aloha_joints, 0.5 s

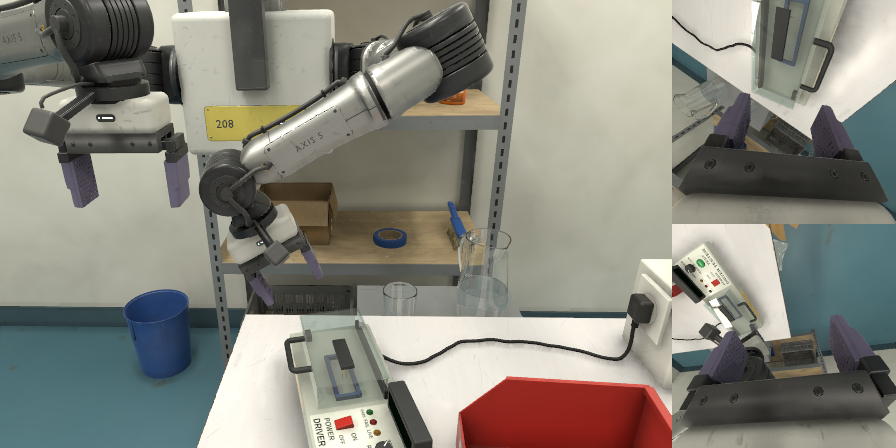R joints 101 17 -88 76 99 -97 60, 586 -47 380, 0 0 -100, 0 -100 0, 94. L joints 103 16 -120 104 99 -87 95, 454 102 195, -10 41 -91, 20 -88 -42, 70. Torso joints 337. Camera 1113 200 569, -92 -4 -40, -4 100 -2
[1.798, 0.283, -2.097, 1.809, 1.736, -1.513, 1.653, 0.74, 1.764, 0.292, -1.538, 1.334, 1.730, -1.699, 1.055, 1.00, 0.337]

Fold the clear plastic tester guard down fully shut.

done
